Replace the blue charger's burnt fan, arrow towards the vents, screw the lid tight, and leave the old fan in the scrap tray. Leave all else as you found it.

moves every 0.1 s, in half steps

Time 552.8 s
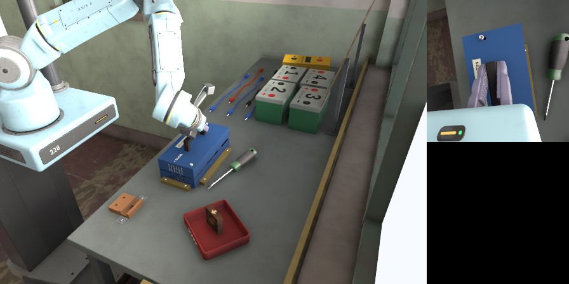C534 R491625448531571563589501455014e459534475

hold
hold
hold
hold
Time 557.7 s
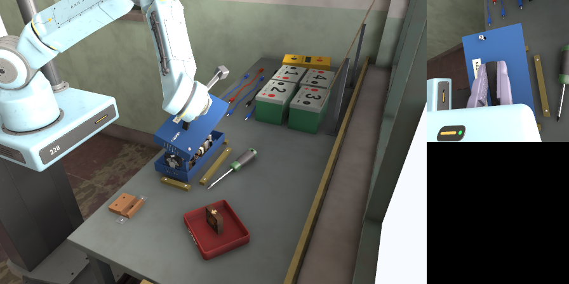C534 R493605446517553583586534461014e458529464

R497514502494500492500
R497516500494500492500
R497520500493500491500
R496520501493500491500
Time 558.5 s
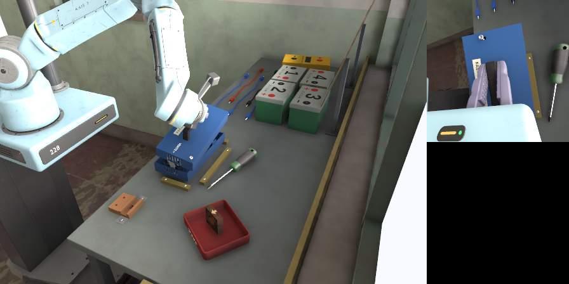C534 R492613446525557578589518458014e460533468

R497514500495500494500
R498510501496500495500
R498506501
R500502500499500498500
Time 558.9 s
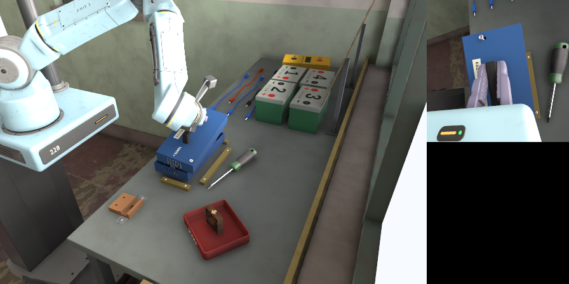C534 R491615446527558577590513458014e460535470

hold
hold
R500494500
R500488500
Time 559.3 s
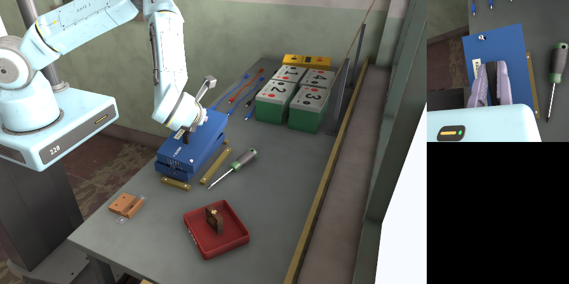C534 R491615446527558576590513458014e460534470

R498482504494500499500
R499480508489502499500
R501482512482502496500
R501488512479502496500
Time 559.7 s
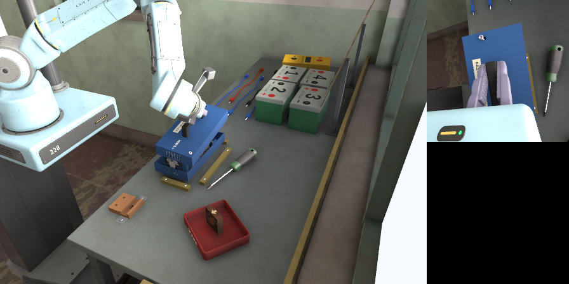C534 R491611448529564571590508457014e458532476

R500496510479502496500
R502504506483502498500
R520504490492506499500
R542502472497514500500
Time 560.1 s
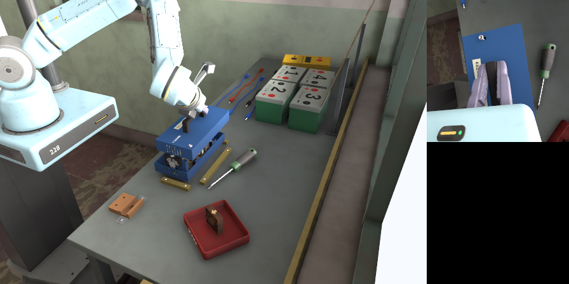C534 R492611449531571563589501455014e456534485

R566500454499522498500
R582500446499526498500
R589500441500528500500e525552473
R589500438500528500500e521538461
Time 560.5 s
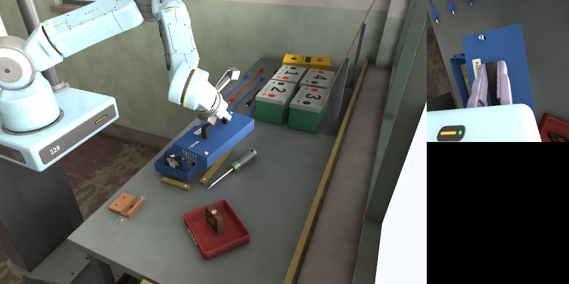C534 R510611437543572555579501438014e461544481

R591500437500528497500e517526454
R591500437500530497500e516524449
R589500438500530500500e514522449
R584504442500528500500e511518446
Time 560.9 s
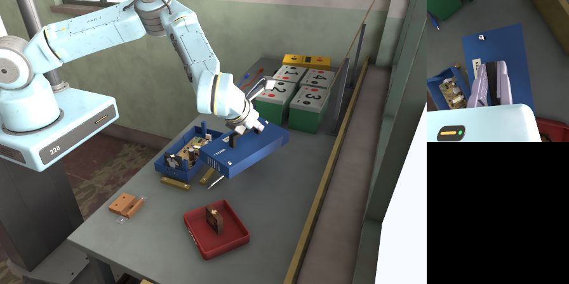C534 R530611424554571545564501423014e465550470

R566524454499522498500e509518453
R539548469499514498500
R517562486500508500500e510540480
R505570496e505526481
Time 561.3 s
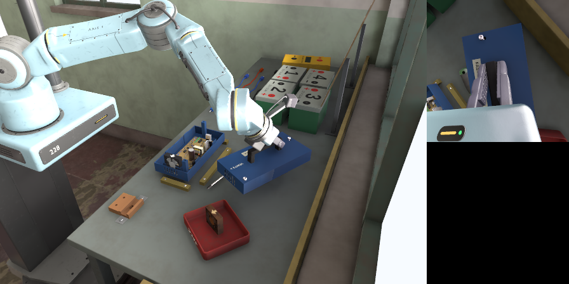C534 R540620417559571539555500416014e467557462

R499564498e504520482
R499556498
R500542500
R498528501
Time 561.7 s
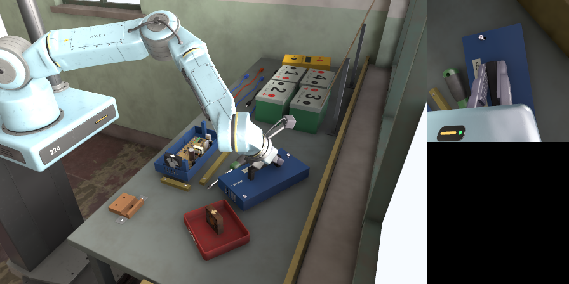C534 R540633417559571538554500416014e468562459

R498512501
R500504500500500500519
R500502500502500499500
hold
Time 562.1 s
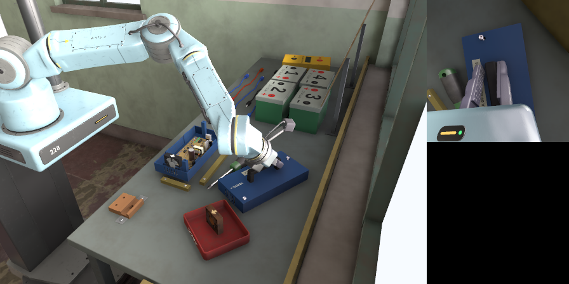C534 R540634417559571538554500416022e468563460

hold
hold
hold
hold
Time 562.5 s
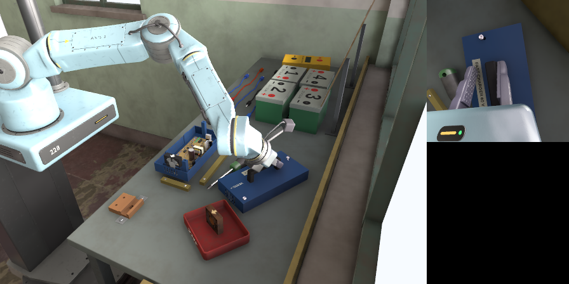C534 R540634417559571538554500416034e468563459

hold
hold
hold
hold
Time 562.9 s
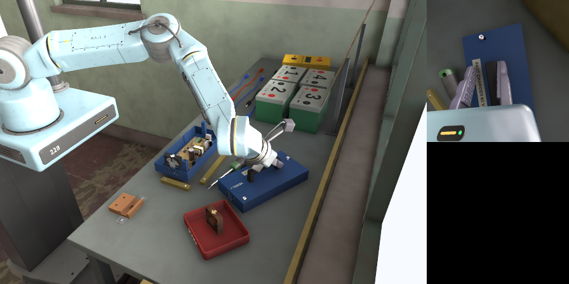C534 R540634417559571538554500416034e468563459

hold
hold
hold
hold
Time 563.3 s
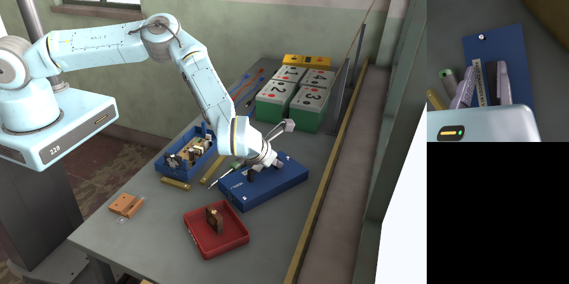C534 R540634417559571538554500416034e468563459

hold
hold
hold
hold
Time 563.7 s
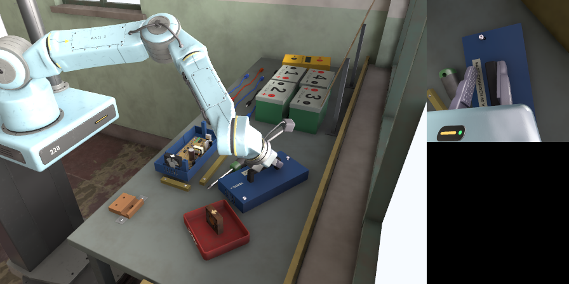C534 R540634417559571538554500416034e468563459

hold
hold
hold
hold
